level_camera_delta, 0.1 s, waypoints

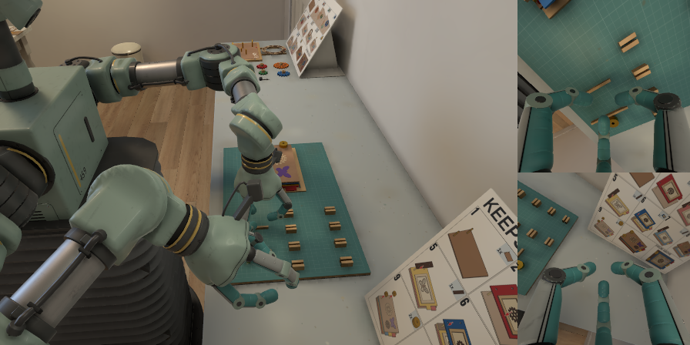R 17 444 316, 70 71 5, 7 0 -100, 27, tips 0 -22 146, 18 10 146, -19 11 146. L -13 575 565, 0 100 0, 100 0 4, 35, tips 0 26 132, 22 -12 132, -22 -12 132. Base. Camera 626, -1 62 79, 100 2 0

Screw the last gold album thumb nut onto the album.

R500500501501499500499t500500500i499500500m500500500 L486504440500451499499t500500499i500500500m500500500 B500500500
